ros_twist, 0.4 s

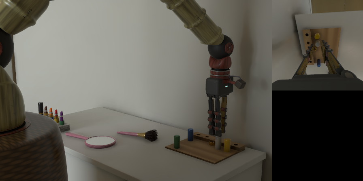R 744 -163 79, 1 -1 -100, -100 0 -1, 28. Base. Camera -308 -874 477, 67 71 -21, 73 -69 -1

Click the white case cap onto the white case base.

twist: {linear: {x: 0.000, y: -0.001, z: -0.022}, angular: {x: 0.00, y: 0.00, z: 0.00}}
gripper: {position: 0.028}
cmd_vel: {linear: {x: 0.000, y: 0.000}, angular: {z: 0.000}}
